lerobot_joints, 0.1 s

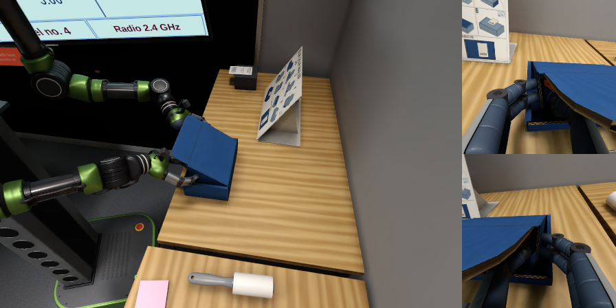R joints -21 -21 99 53 -13 53, 507 -109 95, 88 -17 -45, -21 -98 -3, 0, tips 0 -8 144, 12 9 146, -12 6 145. L joints 1 -5 86 73 -69 17, 570 76 96, 80 -39 -45, -43 -90 3, 0, tips 0 9 144, 12 -9 145, -12 -5 144. Torso joints 780. Base. Camera 533 -634 750, 12 67 -73, 98 -18 0
{"right_j1.pos": -20.6, "right_j2.pos": -20.8, "right_j3.pos": 99.5, "right_j4.pos": 53.0, "right_j5.pos": -13.2, "right_j6.pos": 53.3, "right_grip.pos": 0, "right_thumb_x.pos": 0.0, "right_thumb_y.pos": -8.1, "right_thumb_z.pos": 144.3, "right_index_x.pos": 11.5, "right_index_y.pos": 9.4, "right_index_z.pos": 145.7, "right_middle_x.pos": -11.5, "right_middle_y.pos": 5.6, "right_middle_z.pos": 145.4, "left_j1.pos": 1.2, "left_j2.pos": -4.5, "left_j3.pos": 85.7, "left_j4.pos": 72.9, "left_j5.pos": -68.5, "left_j6.pos": 16.9, "left_grip.pos": 0, "left_thumb_x.pos": 0.0, "left_thumb_y.pos": 8.8, "left_thumb_z.pos": 143.8, "left_index_x.pos": 11.5, "left_index_y.pos": -9.3, "left_index_z.pos": 145.4, "left_middle_x.pos": -11.5, "left_middle_y.pos": -5.4, "left_middle_z.pos": 144.5, "t1.pos": 779.7, "forward.pos": 0.0, "left.pos": 0.0, "turn_left.pos": 0.0}

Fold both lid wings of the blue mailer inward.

{"right_j1.pos": -20.6, "right_j2.pos": -20.6, "right_j3.pos": 99.4, "right_j4.pos": 52.6, "right_j5.pos": -14.0, "right_j6.pos": 53.7, "right_grip.pos": 0, "right_thumb_x.pos": 0.0, "right_thumb_y.pos": 4.7, "right_thumb_z.pos": 137.3, "right_index_x.pos": 11.5, "right_index_y.pos": -7.7, "right_index_z.pos": 138.6, "right_middle_x.pos": -11.5, "right_middle_y.pos": -1.2, "right_middle_z.pos": 142.3, "left_j1.pos": 1.0, "left_j2.pos": -4.4, "left_j3.pos": 85.6, "left_j4.pos": 72.5, "left_j5.pos": -68.8, "left_j6.pos": 17.1, "left_grip.pos": 0, "left_thumb_x.pos": 0.0, "left_thumb_y.pos": 10.8, "left_thumb_z.pos": 143.8, "left_index_x.pos": 11.5, "left_index_y.pos": -10.4, "left_index_z.pos": 145.4, "left_middle_x.pos": -11.5, "left_middle_y.pos": -7.4, "left_middle_z.pos": 144.4, "t1.pos": 779.6, "forward.pos": -0.2, "left.pos": 0.0, "turn_left.pos": 0.0}
